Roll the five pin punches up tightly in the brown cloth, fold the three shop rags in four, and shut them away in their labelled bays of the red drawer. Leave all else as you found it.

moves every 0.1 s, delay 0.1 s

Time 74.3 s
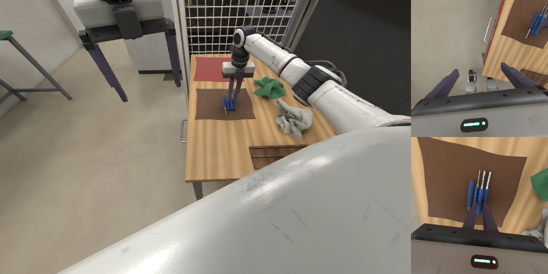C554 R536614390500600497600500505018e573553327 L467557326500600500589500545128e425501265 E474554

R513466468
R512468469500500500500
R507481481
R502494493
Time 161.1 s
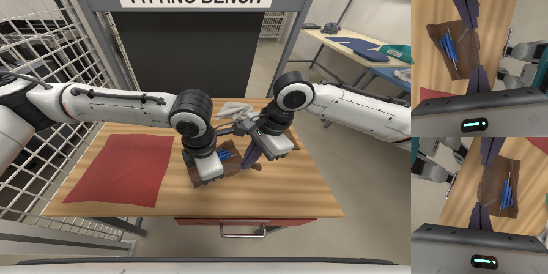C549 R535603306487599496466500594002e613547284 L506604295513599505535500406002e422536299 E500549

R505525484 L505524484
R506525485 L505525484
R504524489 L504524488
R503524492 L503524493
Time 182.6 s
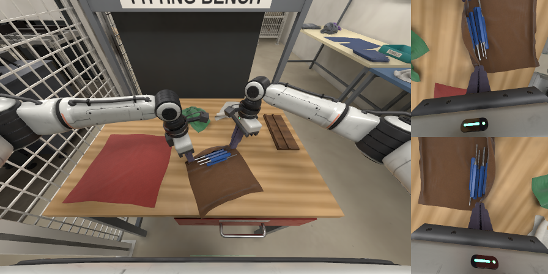C549 R532620341487599495465500594002e596553294 L487618323513599505535500406002e409544293 E500549

L500500500
hold
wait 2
R501501498 L500501496
R502501495 L501502492e497497499
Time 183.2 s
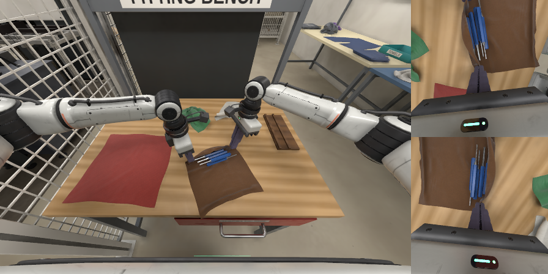C549 R532620341487599495465501594002e596553294 L487618323513599505535500406002e409544293 E500549

R503502493 L501503490
R503503493 L502503490
R501504495 L501504491
R500505496 L501504493
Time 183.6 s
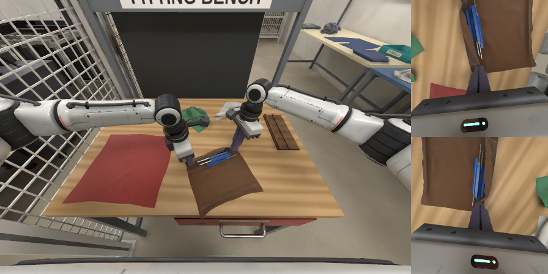C549 R533621338487599495465500594002e598554293 L488620319513599505535500406002e408543293 E500549

R501506496 L501505493
R501506497 L501505493
R501503498
hold
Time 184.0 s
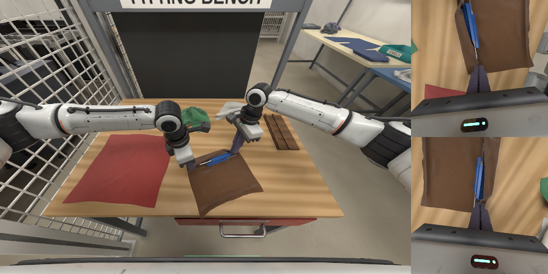C549 R533624337487599495465500594002e599555292 L488622316513599505535500406002e408545293 E500549

R500500500 L500500500
hold
R500500500500500500510
R500500500500500500507
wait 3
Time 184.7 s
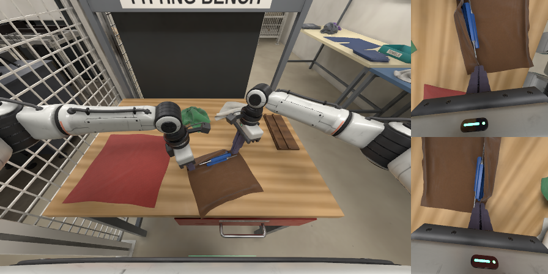C549 R533624336487599495465500594002e599555292 L488622316513599505535500406002e408545293 E500549

hold
R500500500500500500510
hold
hold
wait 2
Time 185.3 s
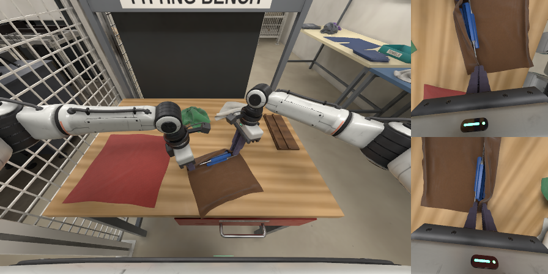C549 R533624336487599495465500594018e599555292 L488622316513599505535500406002e408545293 E500549

hold
R500499500
R501493501
R502487502501500500504
R502485502
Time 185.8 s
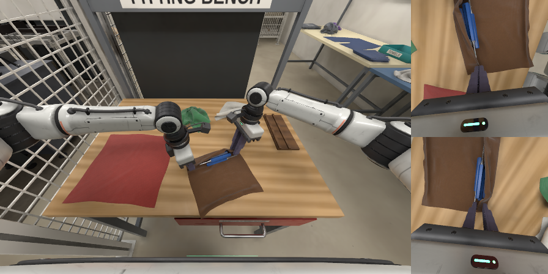C549 R533622337487599495465500594018e599555292 L488622316513599505535500406002e408545293 E500549

R501485501500500500506
R501484501
R501485502
R501491501
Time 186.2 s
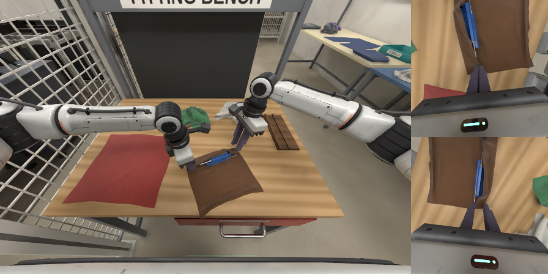C549 R534615337487599496465500594024e600552292 L488622316513599505535500406002e408545293 E500549

hold
hold
hold
L499505502
L499510503500500500510
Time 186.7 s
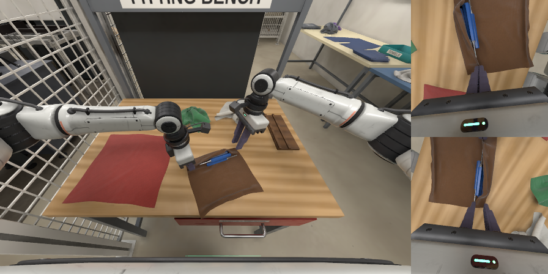C549 R534613338487599496465500594024e600551292 L488622316513599505535500406002e408545293 E500549

L499508502500500500508
L500502501
hold
hold
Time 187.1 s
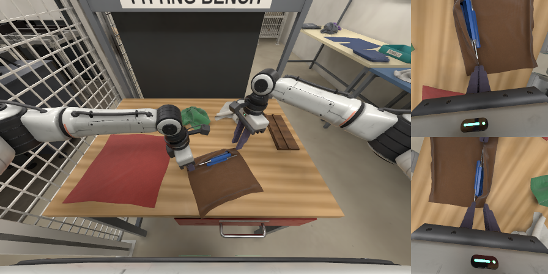C549 R534613338487599495465500594024e600551292 L488625317513599505535500406002e408546293 E500549

hold
L500500500500500500509
hold
hold
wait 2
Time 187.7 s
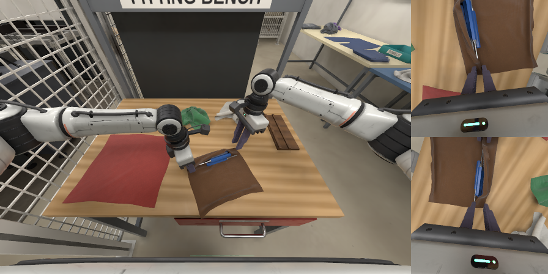C549 R534613338487599495465500594024e600551292 L488625317513599505535500406018e408546293 E500549

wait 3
R501500496 L500492500
R501499491 L500483500500500500504
R502498488 L500480500
R502498487 L501482498
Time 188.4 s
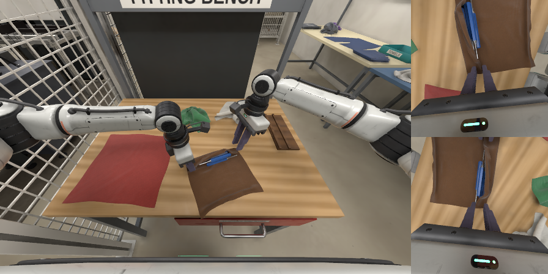C549 R534613336487599496465500594024e601551292 L488621317513599505535500406018e408544293 E500549

R503500480 L509488488
R505501472 L516494477
R505501468 L520496471e512498506
R505501468 L520496471e515496507
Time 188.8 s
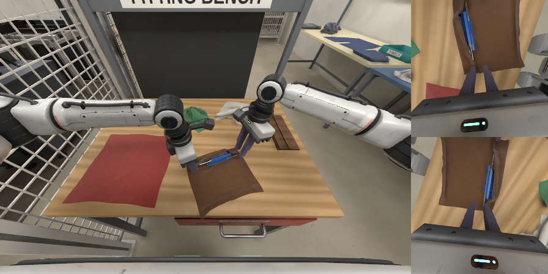C549 R536613327487599496466499594024e607552288 L492615311513599505535500406022e410542294 E500549

R505501468e517498487 L520497471
R505502467 L520497471
R505505466 L520502471
R506509465 L520508470
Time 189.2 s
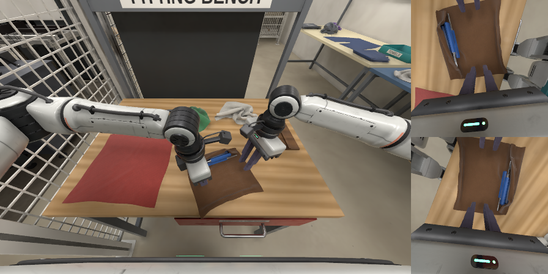C549 R538613312487599496466499594024e614551282 L501614299513599505535500406022e417541297 E500549

R506510465 L520510469
R505509467 L519509471
R503505480 L512506483
R501502493 L504502495
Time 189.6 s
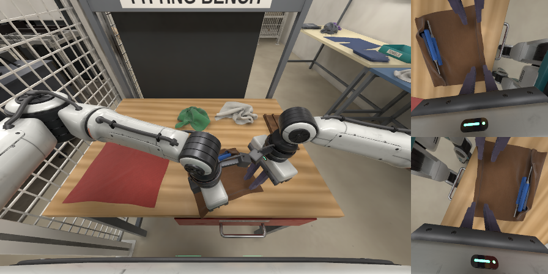C549 R541617297487599496466499594024e620553275 L510617286513599505535500406022e428545300 E500549

hold
hold
L501493519501500498515
L503486538501500496528
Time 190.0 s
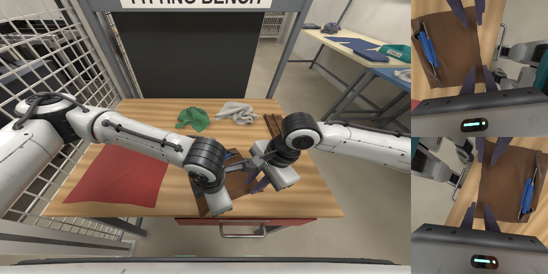C549 R541618295487599496466500594024e621554274 L511618284513599505535500406022e430545300 E500549

L503484546501500495500
L503486546502500495536e488492498
L503494544e494496499
L504503542501500498529e500501500
